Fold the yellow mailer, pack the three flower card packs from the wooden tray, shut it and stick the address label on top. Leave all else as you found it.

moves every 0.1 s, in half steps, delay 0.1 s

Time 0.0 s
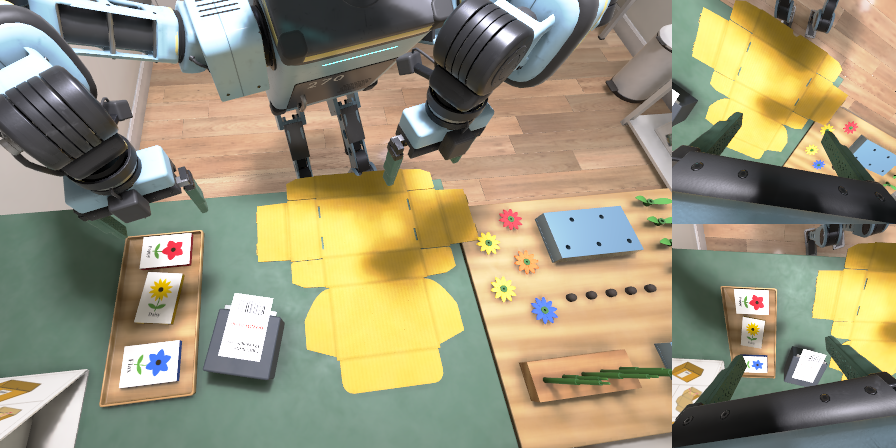C566 R442614302499600499592501538110e391572358 L543610324499600500592501539110e597570378

hold
B499501495
B495504483
B490507466
B486511451
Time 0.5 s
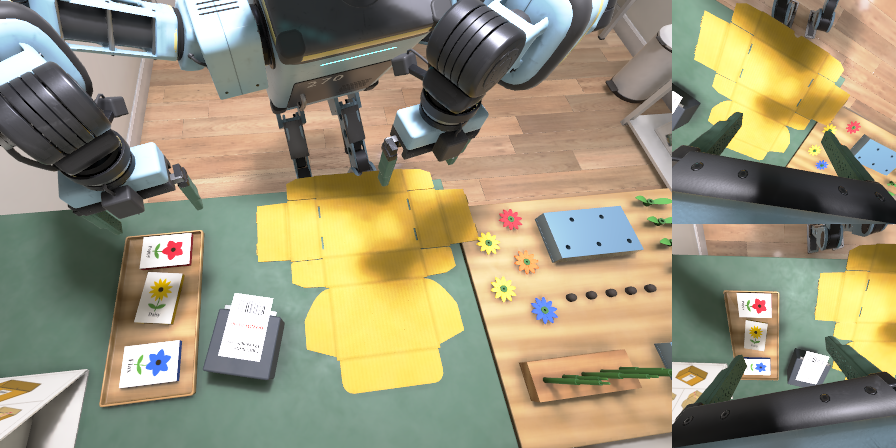C566 R438614305499600500594501535110e390572361 L540610324499600501593501536110e597570377

B483514439
B481516433
B481516431
B482515434
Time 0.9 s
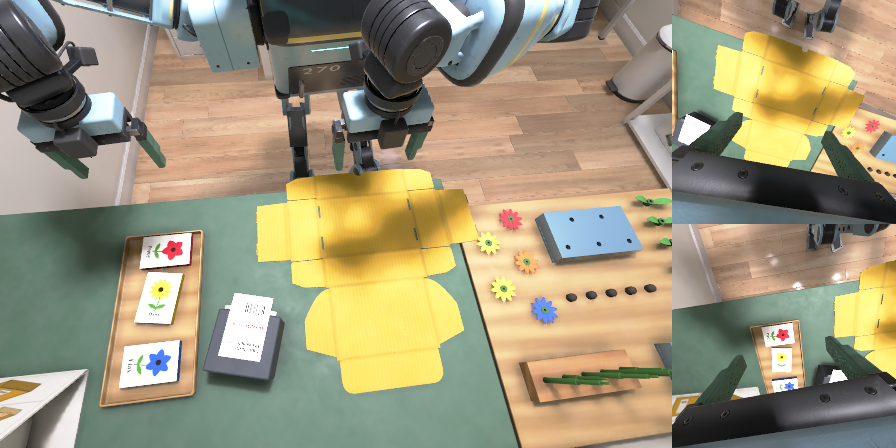C566 R418614329499600500598501518110e381572390 L521610329499600501598501518110e587570370

B484513442
B487510454
B491506470
B496503487
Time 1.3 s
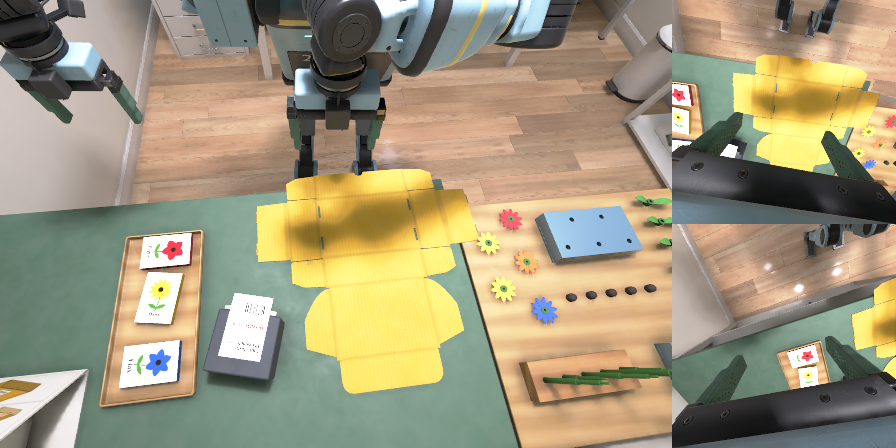C566 R404614352499600499600501502110e377572420 L506610336499600500600501502110e577570366

hold
hold
hold
hold
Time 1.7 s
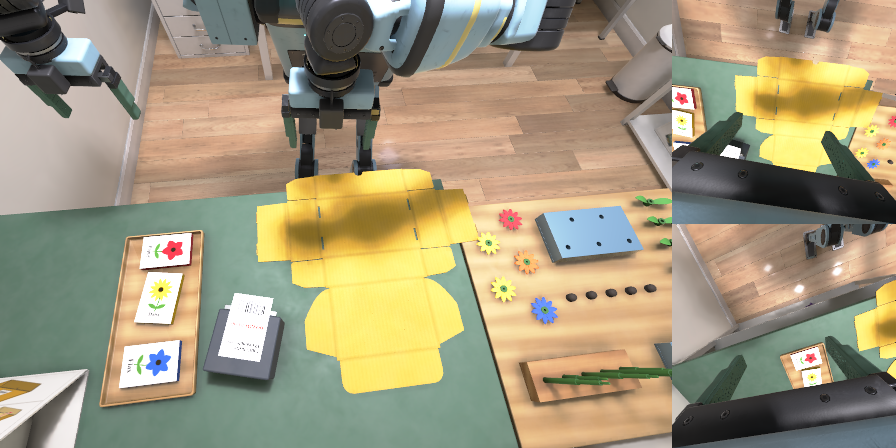C566 R403614353499600500600501501110e377572424 L505610336499600501600501501110e576570365

hold
hold
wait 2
R500500500500498500500
R498502499499496502500
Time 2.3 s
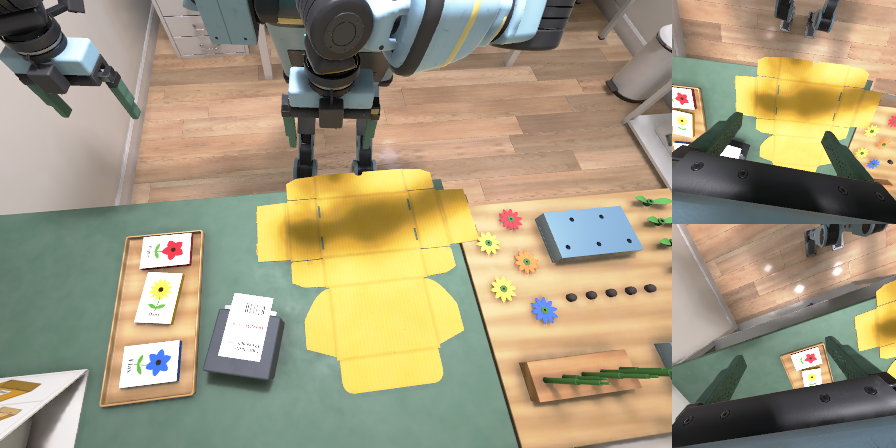C566 R403614353499600500600501501110e377572424 L505610336499600501600501501110e576570365

R496504499497494500500
R493504499496490502500
R491506498495486504500e497504508
R492508497495484504500e498500509
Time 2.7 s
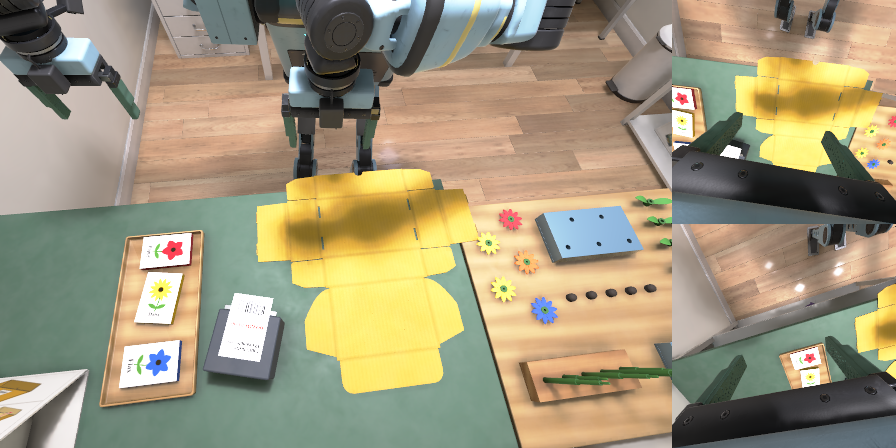C566 R402615353498600498600502505110e376573425 L505610336499600501600501501110e576570365

R491508495494482505500e495506509
R488510496492478507500e494510511
R486510495492474507500e494510511
R488510493491470508500e493510512
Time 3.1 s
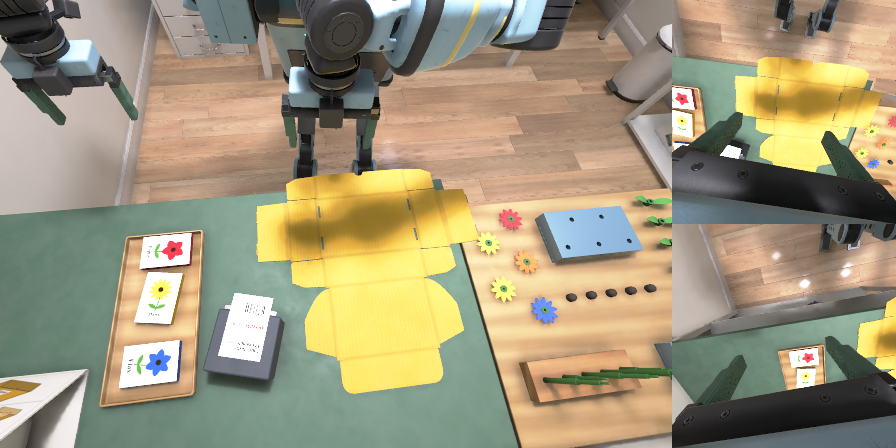C566 R400617352495600493598506519110e376574427 L505610336499600501600501501110e576570365

R488512493490468510500e491514511
R488514493490464510500e490518513
R487514490490462513500e490518513
R490514490489458514500e491518515
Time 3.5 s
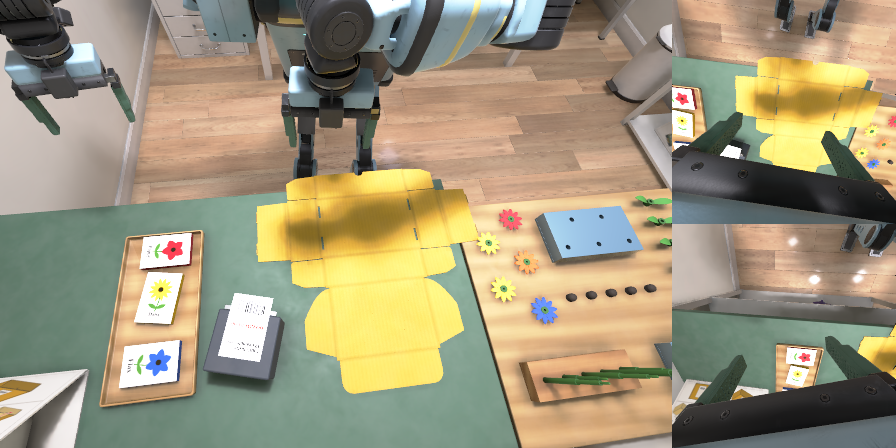C566 R398619351491598485590515541110e374577430 L505610336499600500600501501110e576570365

R491514488489456514500e492518514
R493514487489454517500e490522513
R497512485488450519500e490526510
R501512483487446523500e490528510
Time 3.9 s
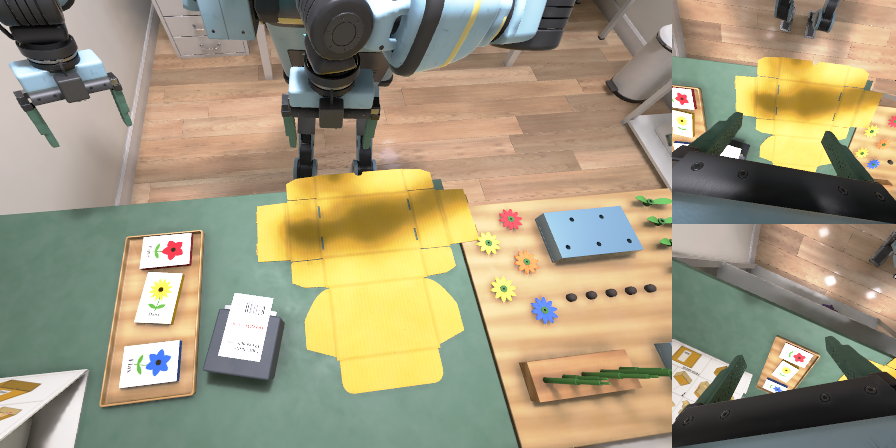C566 R396622348487596474570528566110e372581432 L505610336499600501600501501110e576570365

R502512481486444525500e491528508
R506510479485442526500e491530508
R511506476484440531500e491528508
R518502471483438532500e491530505
